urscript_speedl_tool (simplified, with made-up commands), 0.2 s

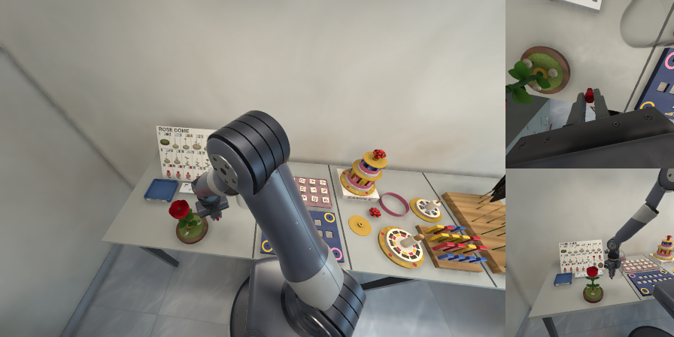R -148 683 311, 0 100 0, 92 0 40, 17. Base. Head 6 50. Camera 824, 0 77 64, 100 0 0

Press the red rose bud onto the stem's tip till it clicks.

speedl(in_tool([0.027, -0.052, -0.222, 0.00, 0.00, 0.00]), a=5)
rq_move(218)
set_base([0.000, 0.000, 0.00])
set_head([0.00, 0.00])
